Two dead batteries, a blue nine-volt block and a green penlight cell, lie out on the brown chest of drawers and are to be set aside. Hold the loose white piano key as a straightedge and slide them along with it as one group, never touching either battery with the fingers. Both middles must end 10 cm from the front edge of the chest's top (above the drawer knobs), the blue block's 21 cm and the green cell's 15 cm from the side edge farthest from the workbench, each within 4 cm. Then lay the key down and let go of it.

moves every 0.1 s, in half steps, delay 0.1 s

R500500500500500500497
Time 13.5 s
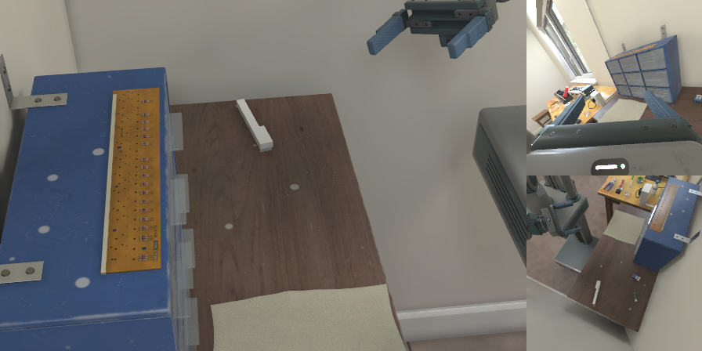C539 R543639485438508422427531561110e601549519

R495506504506500501500
R487518511517502503494
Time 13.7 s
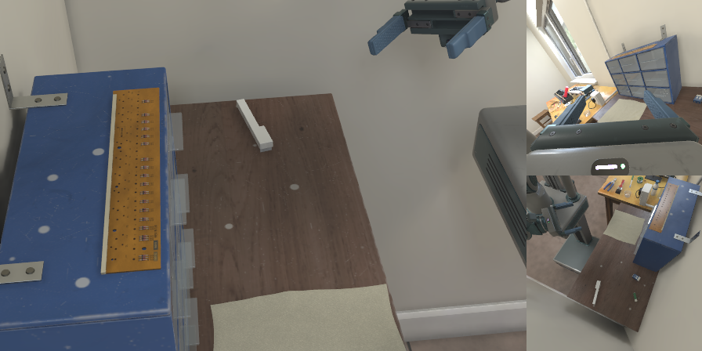C539 R543639485438508422427531561107e601549519

R474534522535504504500
R461548531551506504493
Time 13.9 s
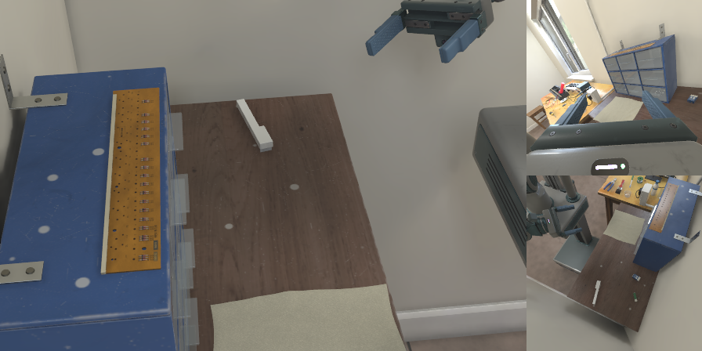C539 R542641487438513423427525563101e601549519

R455558539561504505500
R452564544567502504494
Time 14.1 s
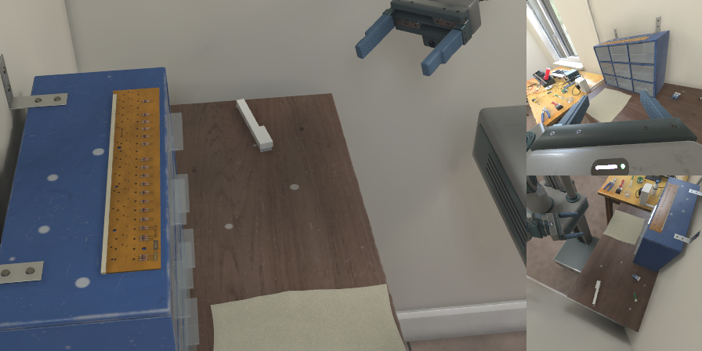C539 R537646490436527428428511568094e600548517

R450566547570500503500
R450564547571496502493
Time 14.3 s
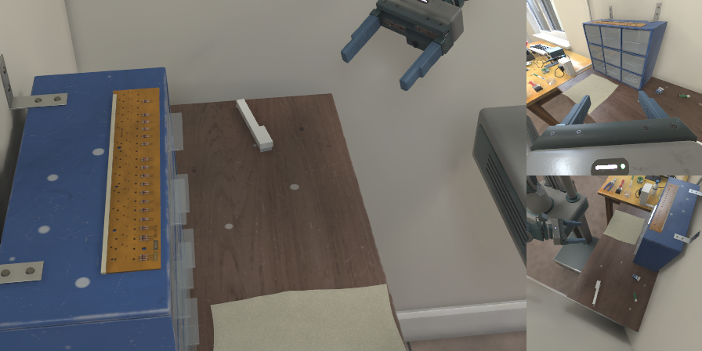C539 R532653495435542436427493569088e599547515

R450564547570492499500
R451564548568490493493
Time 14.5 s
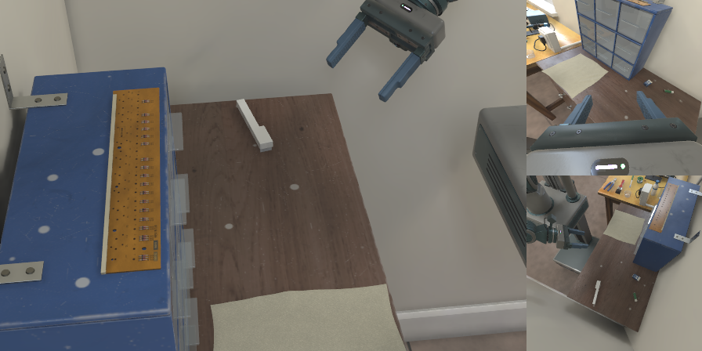C539 R527660499436556447426476563081e598547513

R452564546568486491500
R454562547567484488493
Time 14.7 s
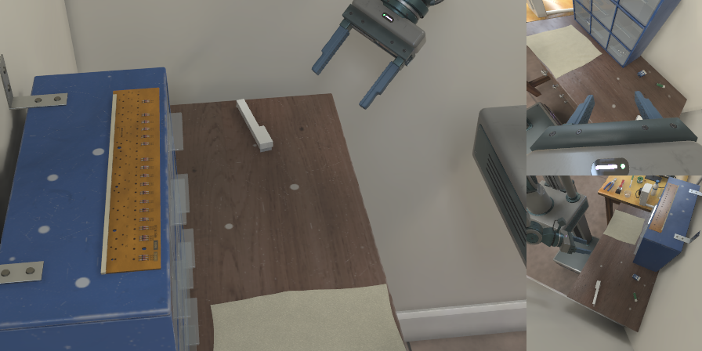C539 R522667504440569459423464552074e595547511

R454562547566480485500e448518477
R455562550564478481495e440524477
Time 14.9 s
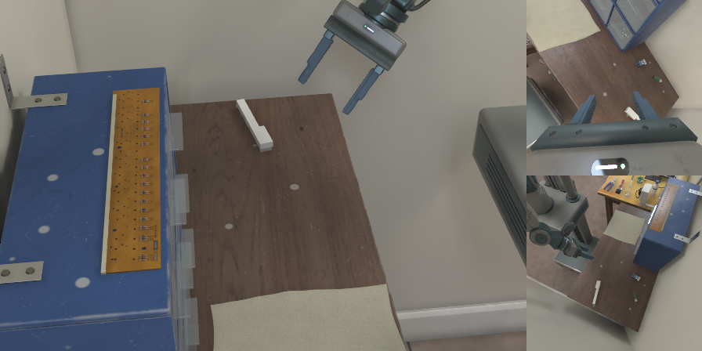C539 R518671508444577469419458541067e591549509

R457560547560478479500e431528467
R461556547557478477500e421534445
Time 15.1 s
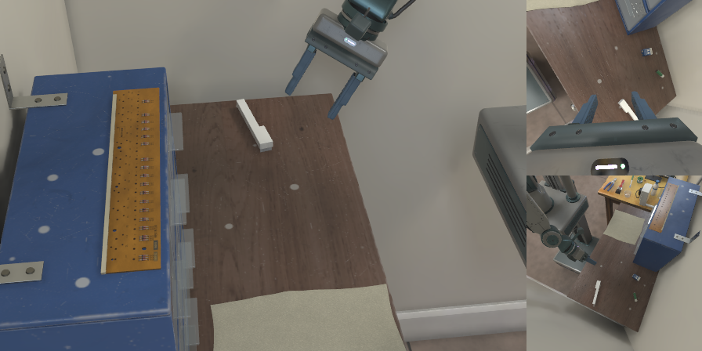C539 R513679514453587487413456520062e584551507

R463552544552476474500e410540411
R465546540546478473500e407550389
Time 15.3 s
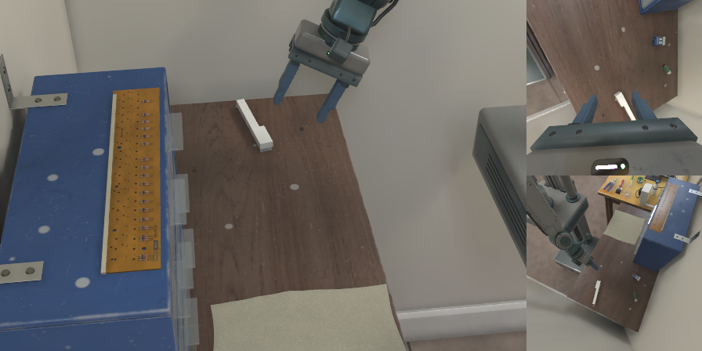C539 R509685519460592500408460505062e577554502

R467542537543480474500e411560382
R468544539543480469497e411580370
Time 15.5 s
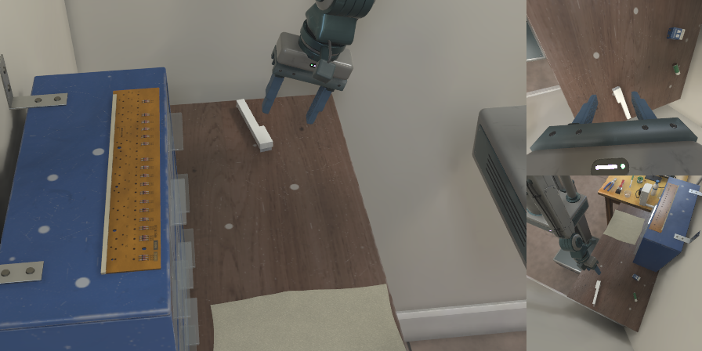C539 R505690523468594511405469492062e567559492

R466546543545478466497e411606363
R469538538540480467500
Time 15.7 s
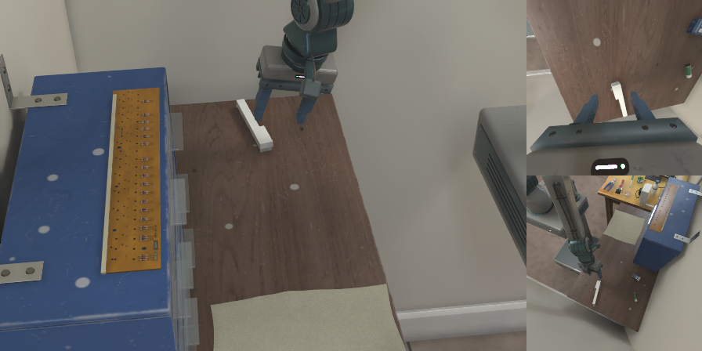C539 R501694527476594523404481480059e558567480

R477526528530484476500
R490514517518492485500
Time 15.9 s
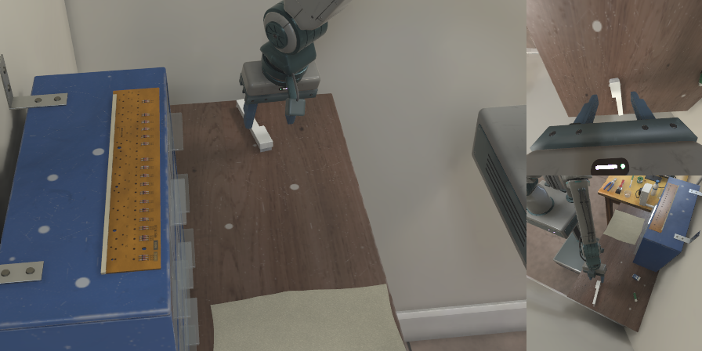C539 R498698530484593534404494471059e551578467

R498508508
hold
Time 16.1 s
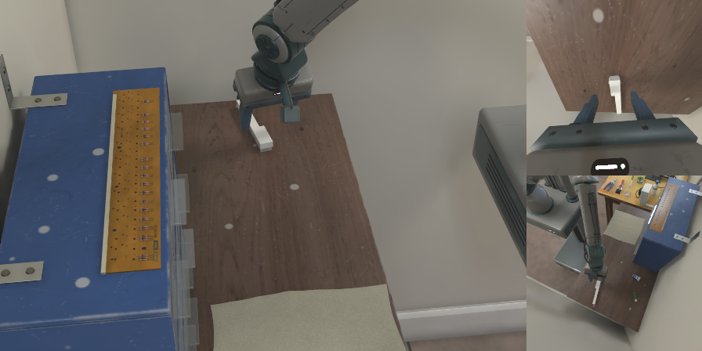C539 R497699532487592538405499469059e548584462

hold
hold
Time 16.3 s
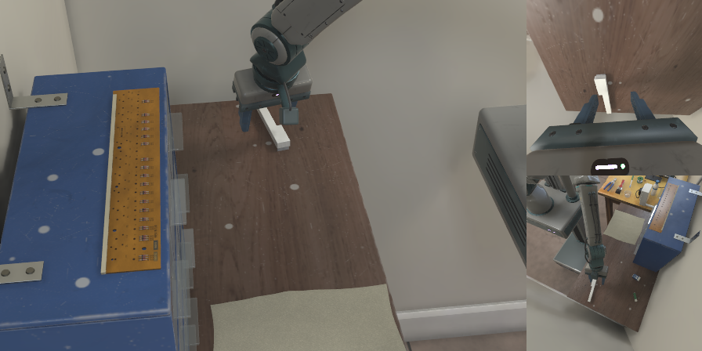C539 R497700532487591539405500469059e547585461

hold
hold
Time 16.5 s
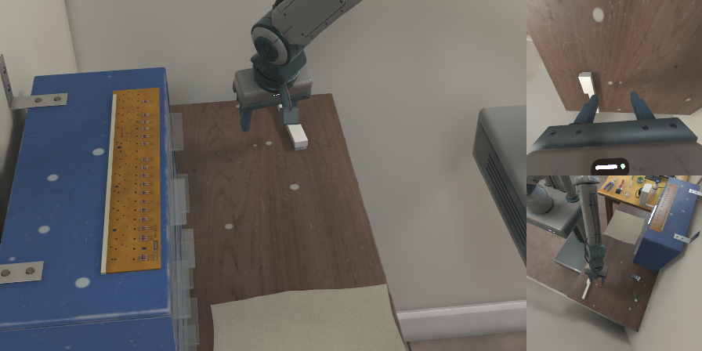C539 R497700532487591539405500469059e547585461

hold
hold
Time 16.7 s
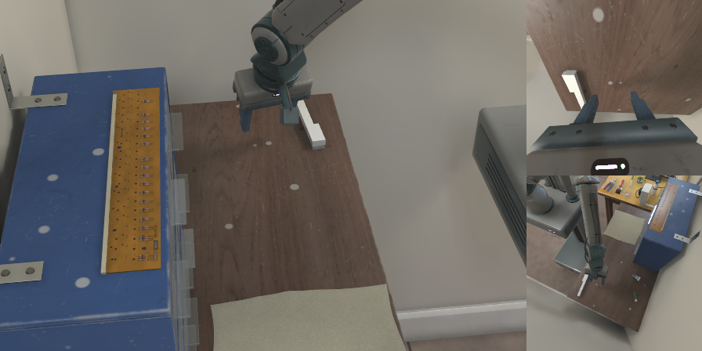C539 R497700532487591539405500469059e547585461

R510500499
R519502499
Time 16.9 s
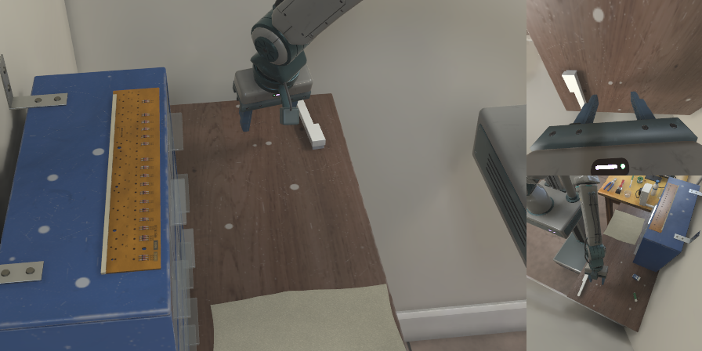C539 R497700532487591539405500469059e547585461

R523502497500502500500
R520502498
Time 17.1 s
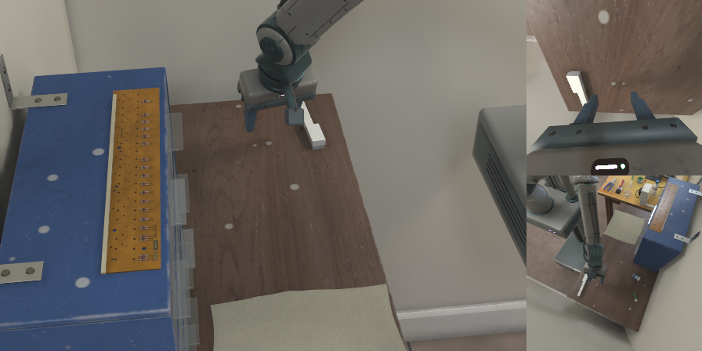C539 R499700532487591539405500469059e548584462

R513502498
hold
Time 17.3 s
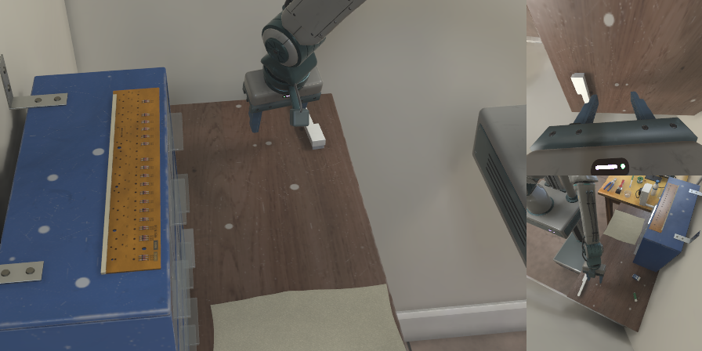C539 R501700532488591539405500470059e548583461

hold
hold
R518500501500504500500
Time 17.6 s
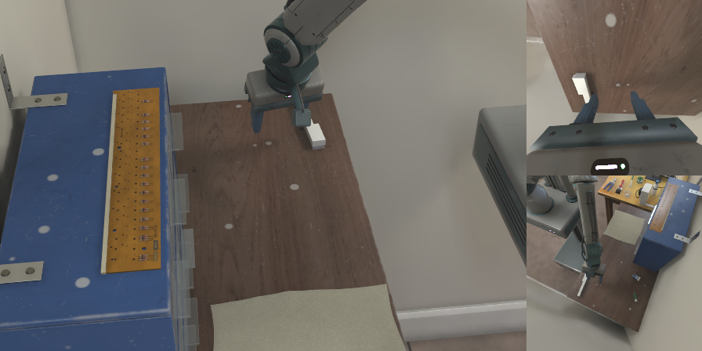C539 R501700532488591539405500470059e549583462

R537500503500506500500
R560500504500510500500
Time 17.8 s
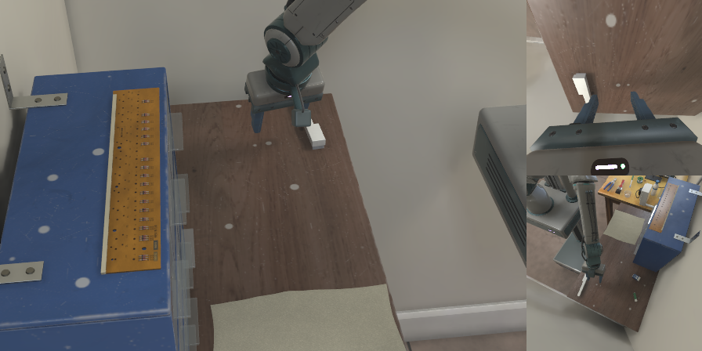C539 R502700532488591539404500471059e549582461

R573500505500512500500
R567500504500512500500
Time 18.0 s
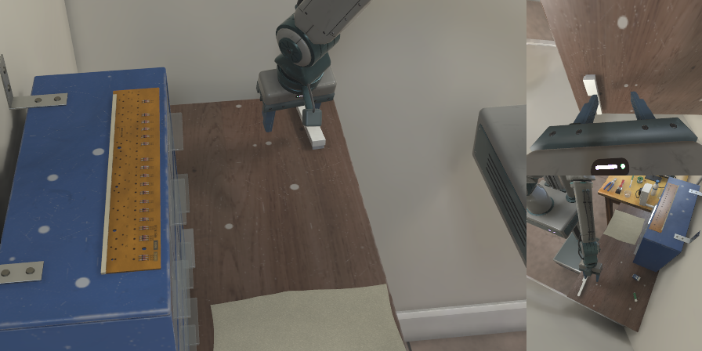C539 R508700532489591539404500474059e550580462

R551500504500510500500
R527500502
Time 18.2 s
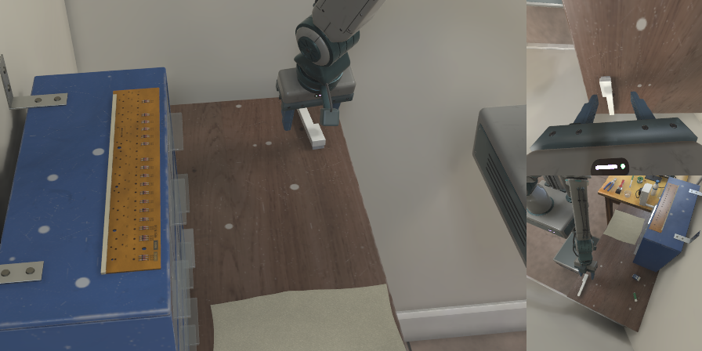C539 R515700533491591540402500478059e552577463

R511500502
hold
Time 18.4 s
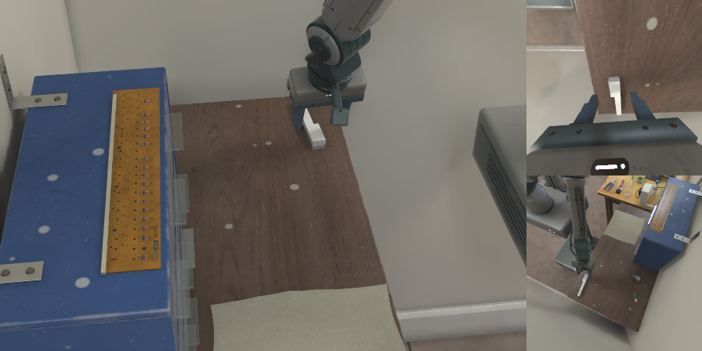C539 R519700533492591540402500480059e552576463

hold
R500510500496500500500
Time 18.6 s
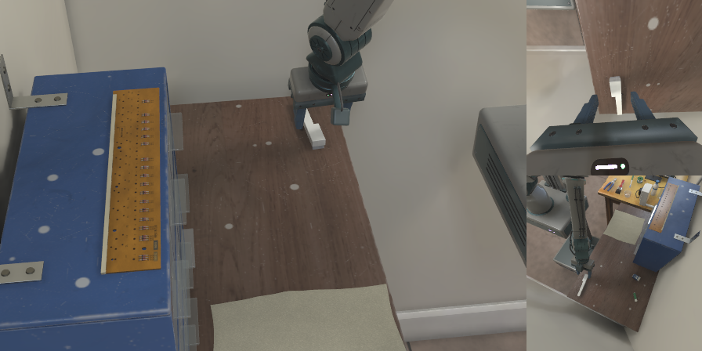C539 R519700533492591540402500480059e552576463

R498522499494500499497
R500532500492500498500
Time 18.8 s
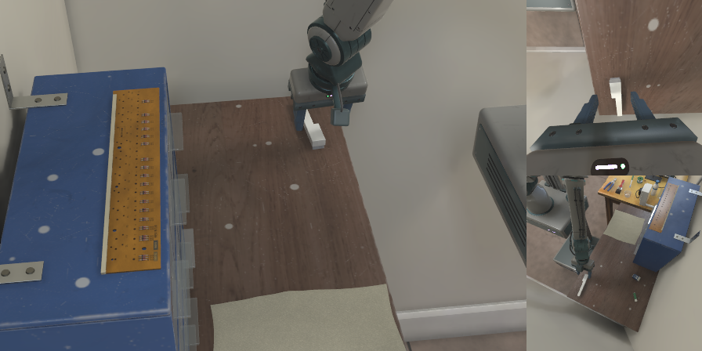C539 R519701533492592539402500480059e552576464

R501536498490500497500
R501532498493500500490
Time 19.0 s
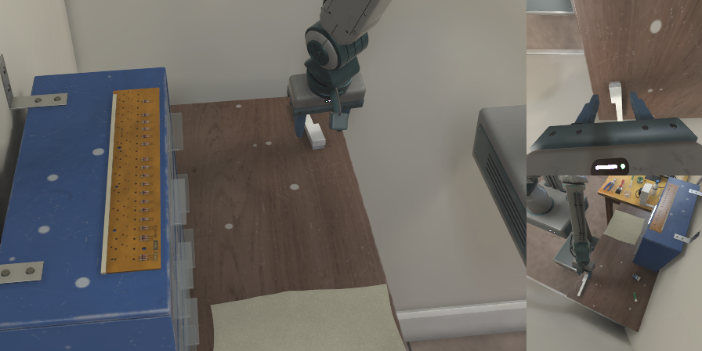C539 R519705533493593536402501480056e551578467

R500526500
hold
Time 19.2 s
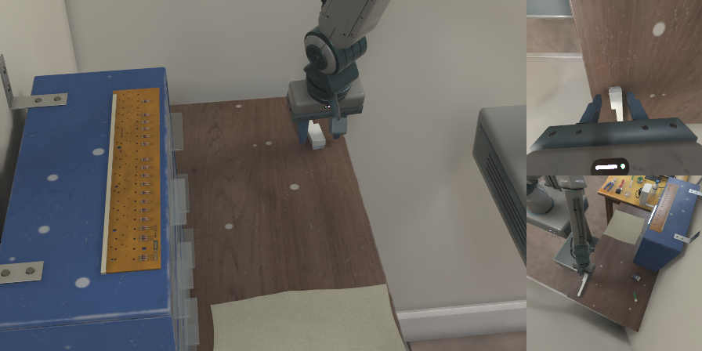C539 R519708533493594534402500481046e550579471

R500504500500500500500
hold
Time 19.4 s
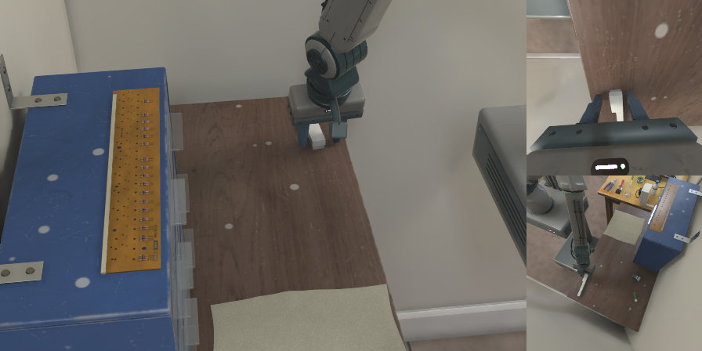C539 R519710533493594534402500481046e549580472

hold
R500500500500500500460
R500500500500500500460
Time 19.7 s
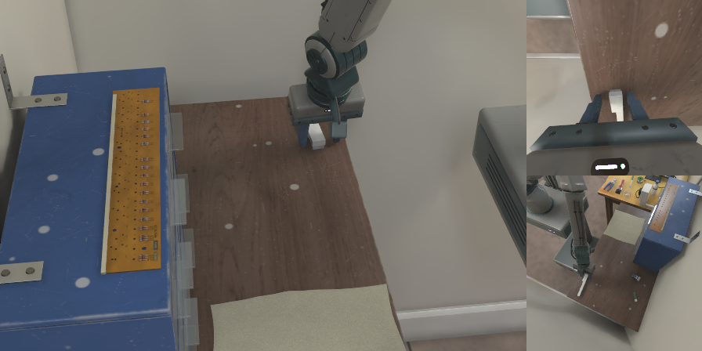C539 R519710533493594534402500481046e549580472

R500500500500500500472
hold
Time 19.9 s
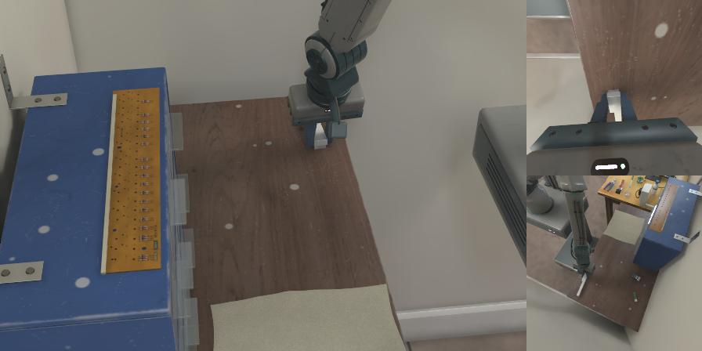C539 R519710533493594534402500481022e549580472

R498490499498498499500
R494472499498494499500
R480466498498478499500
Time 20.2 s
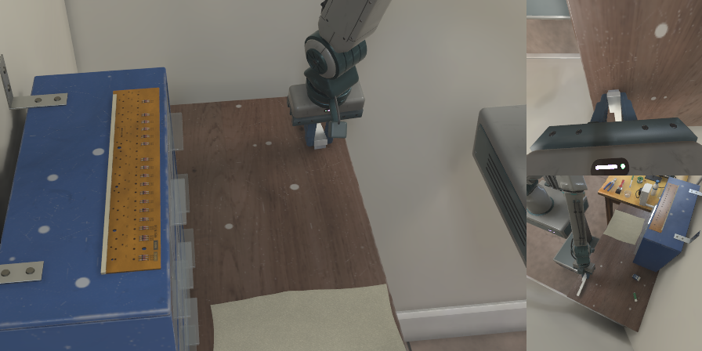C539 R519709533493594533402500480022e549579472

R459478495500456500500
R440490493500440500500
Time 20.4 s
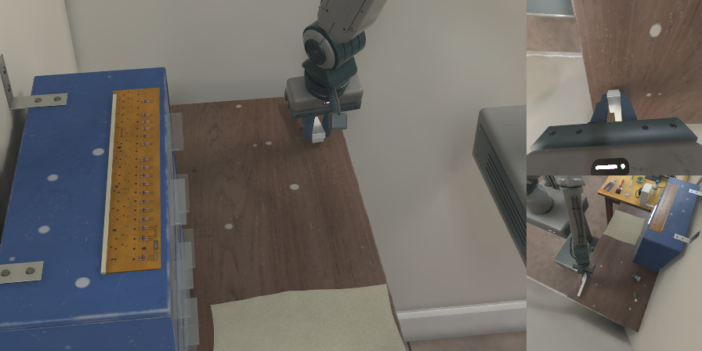C539 R517705532492594532403500474022e551577472

R433498489500432500500
R433498489500430500500
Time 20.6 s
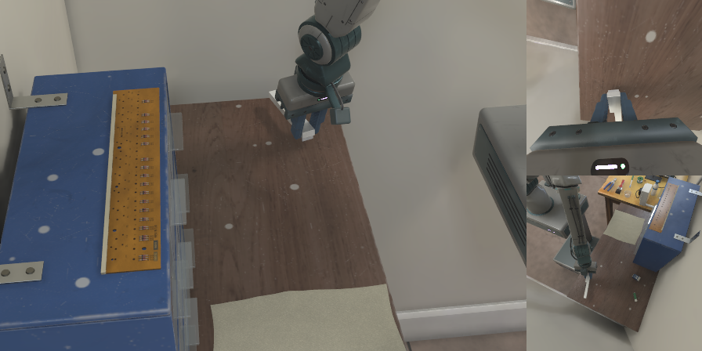C539 R513704532487594531408500460022e552575477

R433500489500428500500
R433500489500428500500
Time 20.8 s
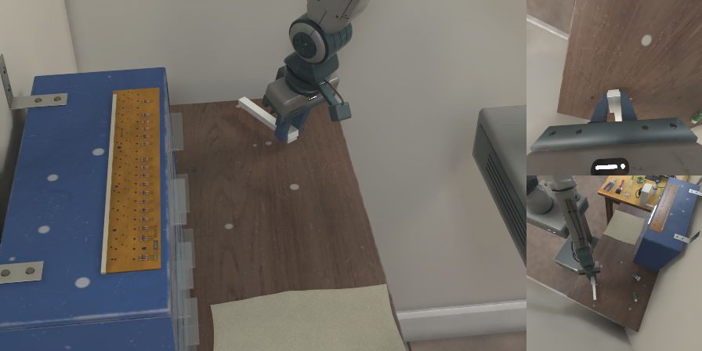C539 R504704530478594526425501434022e553574484

R434500487499428502500
R435500485497430501500
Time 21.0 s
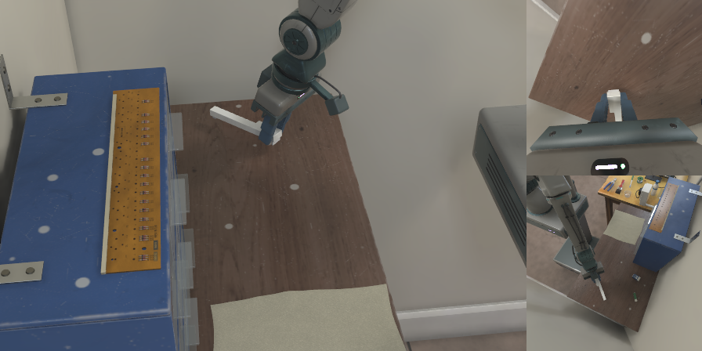C539 R499704529474594521439501421022e554574492

R436500486498430499500
R436502486498428499500
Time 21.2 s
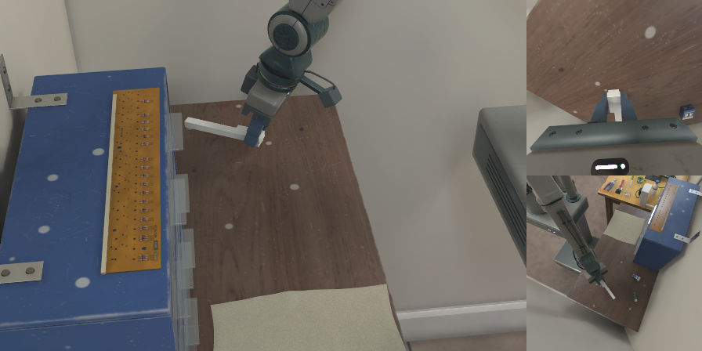C539 R490704527469594511467500406022e555575501

R436500486500428500500
R436500486500430500500
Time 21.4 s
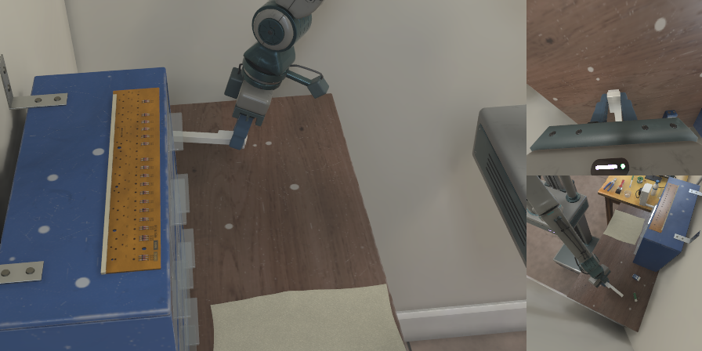C539 R483704525467594503492500400022e555579509

R437502485498430499500
R440502484498430499500
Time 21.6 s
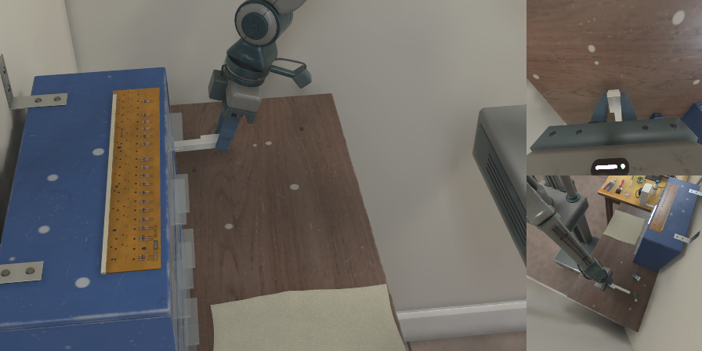C539 R476704524467594495517501401022e555584516

R443502488497432501500
R454510487499446502500
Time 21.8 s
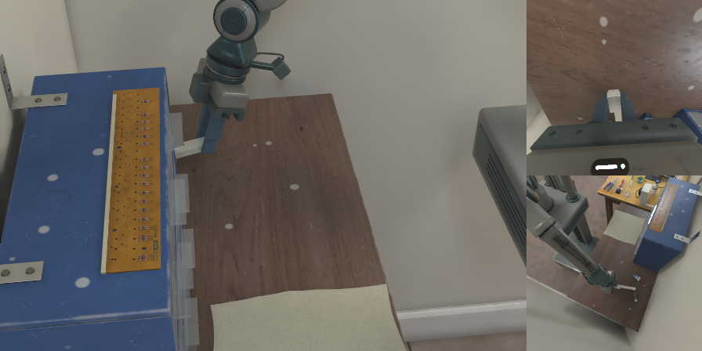C539 R470704522470594487541500409022e554591521

R474528492500470500500
R491530495500488500500
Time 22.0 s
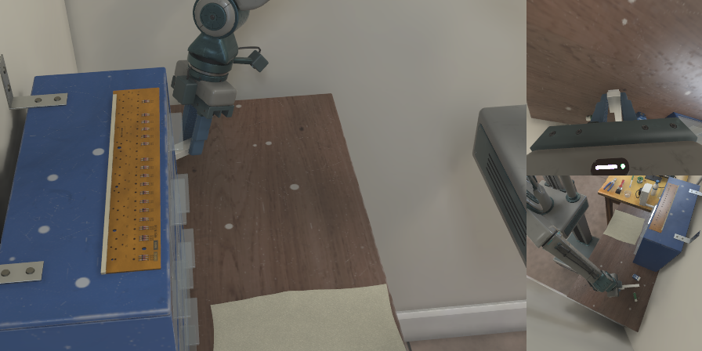C539 R466704522472594481556500417022e552598524

R498516499
hold
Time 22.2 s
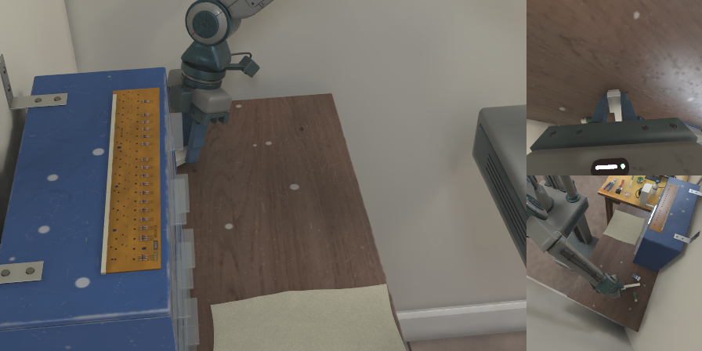C539 R463708521474594479563500422022e551603524

hold
hold
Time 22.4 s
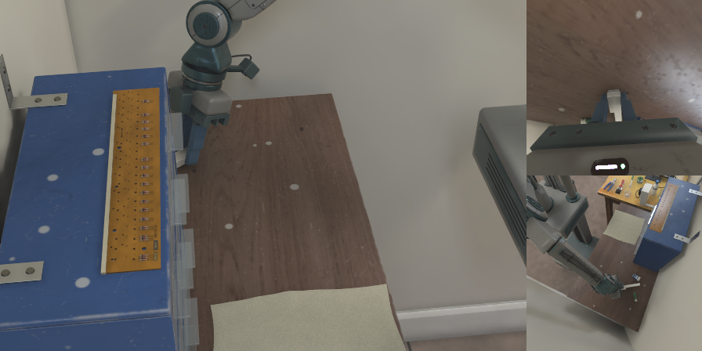C539 R463708521474594478563500422022e551603525

R500502488
R500504479503498499500
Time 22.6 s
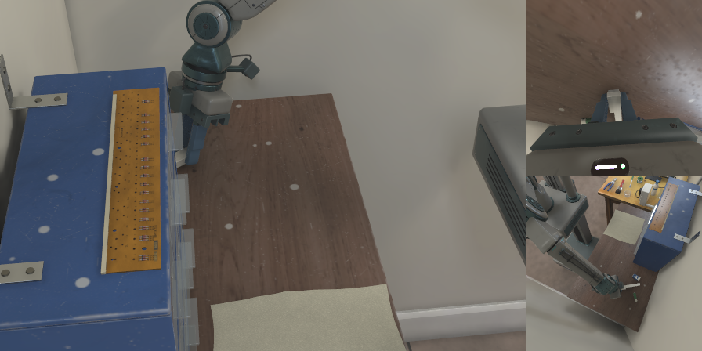C539 R463709521474594478563500422022e551603525

R506504473
R512502472501496498500
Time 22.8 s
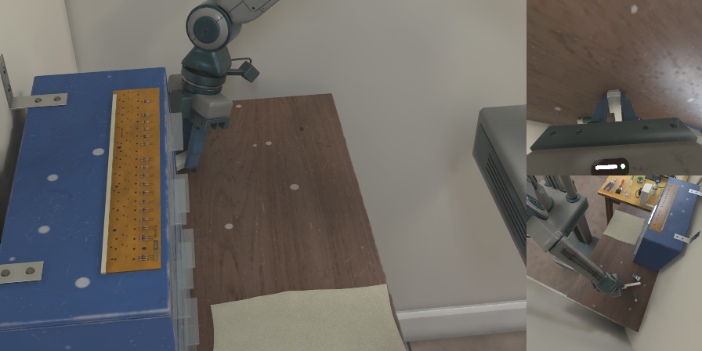C539 R464709518474594479563500423022e551602524

R517502471498490499500
R517502471498480499500
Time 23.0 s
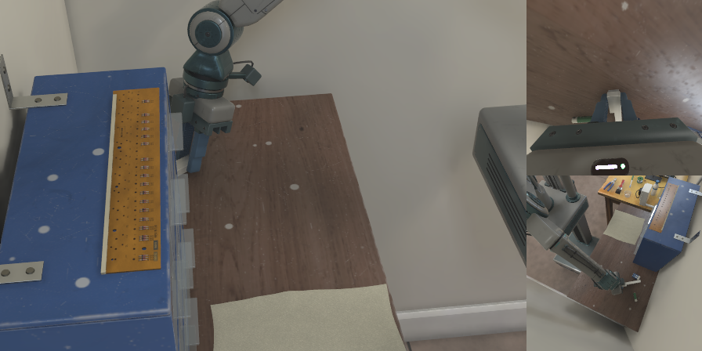C539 R465709516475594479564500424022e551601523

R513502477500472500500e500502500
R507502483500464500500
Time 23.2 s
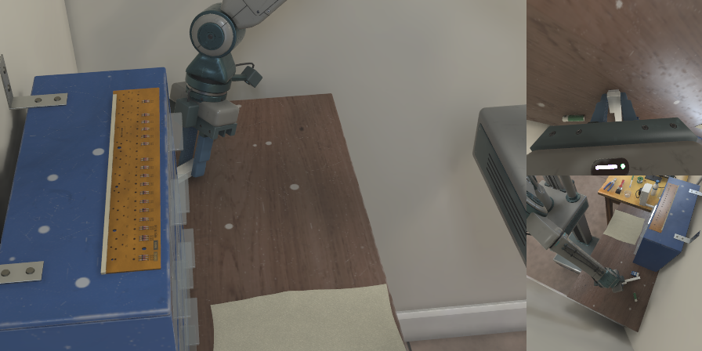C539 R467709513476594477570500429022e551600523

R503502488498460499500
R500502493498460499500
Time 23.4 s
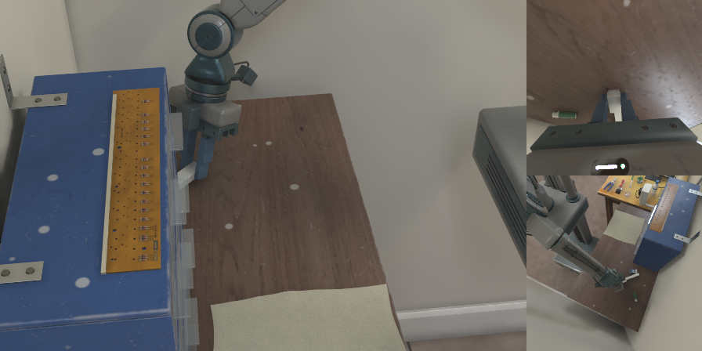C539 R467709511479594474579500439022e551601523

R507502492498464499500
R517502491500468500500
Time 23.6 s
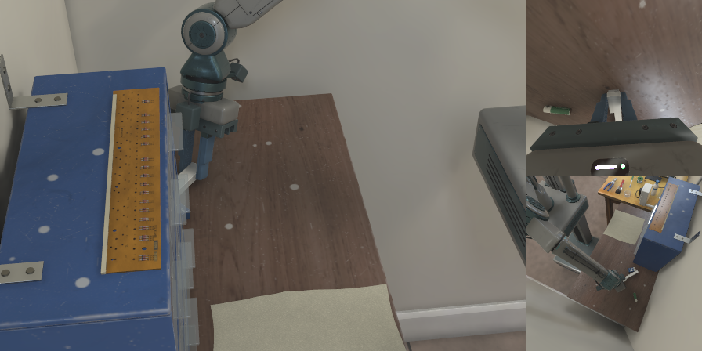C539 R467709511484594471587500451022e551604524

R536502490500480500500
R546504492
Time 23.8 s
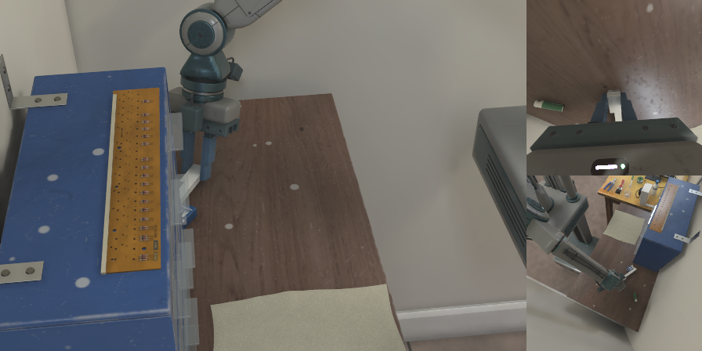C539 R469709509486594470592500460022e551605525

R544504495
R533504496499502497500
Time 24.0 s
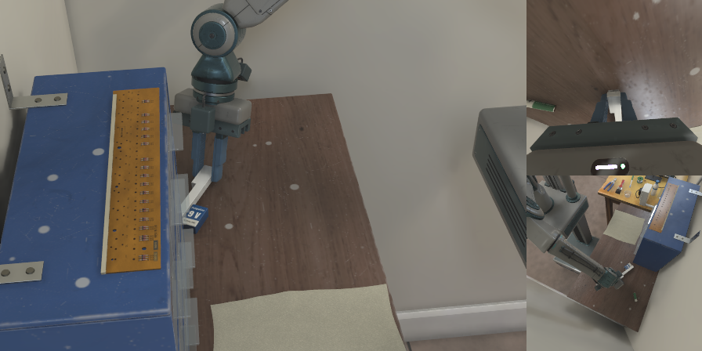C539 R474709509486594470592501461022e553602526

R519504499
hold
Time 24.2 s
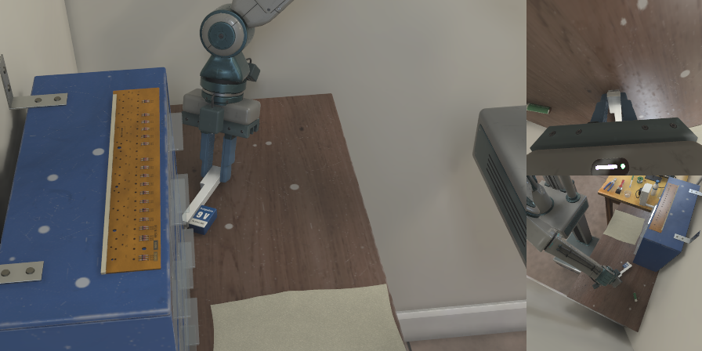C539 R477709508487594470592500460022e554599527

R503504499500500500500
hold
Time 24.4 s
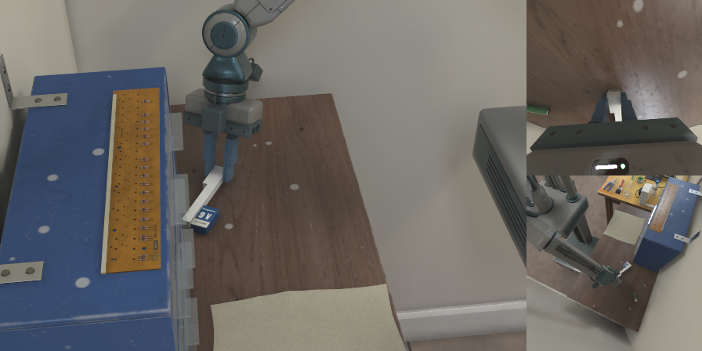C539 R477709508487594469592500460022e555599528

hold
R511504497498506499500
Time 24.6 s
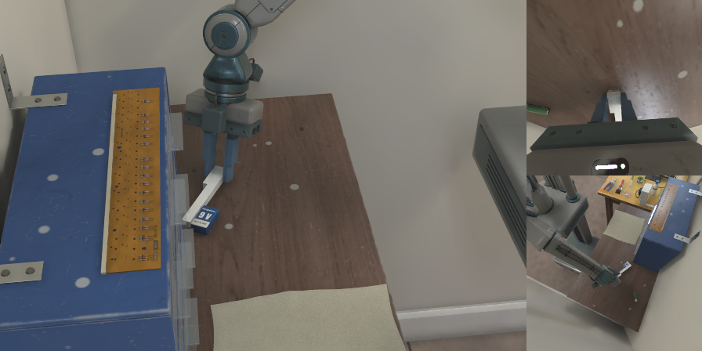C539 R477709508486594470592500460022e555599528

R525504493500510500500
R540504491500514500500
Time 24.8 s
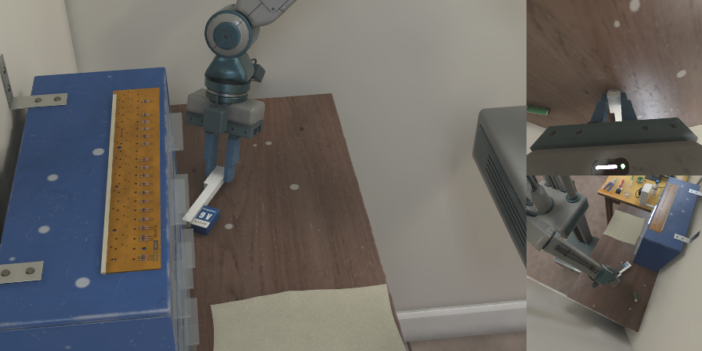C539 R478709508486594470591500458022e555598528

R545504489501516498500
R537504491
